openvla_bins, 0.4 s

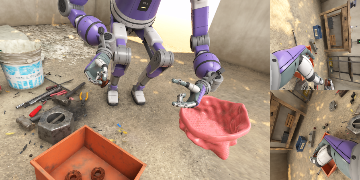R -111 -30 503, 49 61 -62, -81 58 -8, 0, tips 20 35 123, 17 54 122, 6 46 61, -10 44 55. L 146 9 541, -94 -22 -26, 10 -90 42, 51, tips 15 -1 125, 15 -91 126, 6 -43 74, -10 -40 66. Camera 652, 16 -84 -52

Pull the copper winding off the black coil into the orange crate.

197 121 96 115 110 75 1 127 128 128 128 128 128 128 128 128 128 128 128 129 125 103 143 108 156 115 128 127 127 128 128 128 129 128 129 128 128 129
